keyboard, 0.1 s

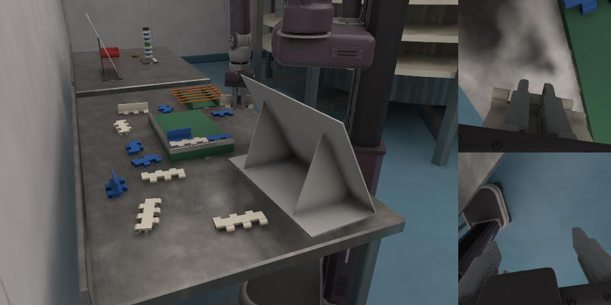R 215 144 1644, 0 100 0, 22 0 98, 94. L 35 412 1203, 0 100 0, -99 0 14, 18. Base. Camera 520, 0 44 90, 100 0 0

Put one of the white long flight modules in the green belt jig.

L> a5 f1 s4 q10 x18
